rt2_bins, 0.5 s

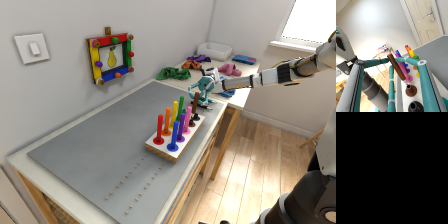R 416 -247 180, -12 99 -1, 51 5 -86, 20, tips 0 -16 198, 16 9 199, -13 6 198. Base. Camera 234 390 529, 37 -75 -56, -86 -50 9

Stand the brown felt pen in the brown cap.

0 129 128 101 129 128 128 248 128 128 128 128 128 128 128 128 128 128 128 128
